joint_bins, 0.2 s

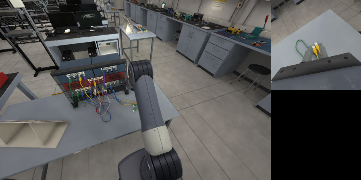R joints 4 59 74 -47 69 131, 530 -187 78, -23 -67 -71, -95 32 0, 26. Torso joints 525. Base. Head -20 45. Camera 18 125 753, 66 -24 -71, -34 -94 0

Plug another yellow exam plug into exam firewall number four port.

130 129 131 124 122 128 53 128 128 128 128 128 128
